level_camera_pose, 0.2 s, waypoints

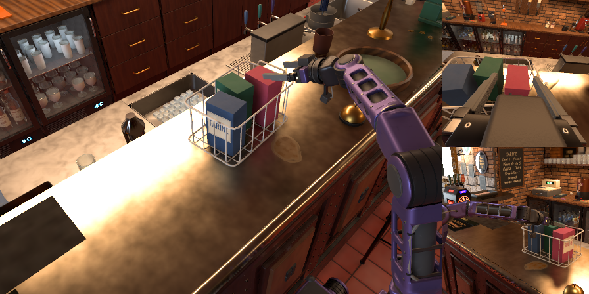R 161 574 909, -61 41 68, 74 -1 67, 80. Camera 797, -1 70 71, 100 1 0
R540644477439541568574499567080

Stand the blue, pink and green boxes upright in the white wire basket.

R542641475439541568574499567080
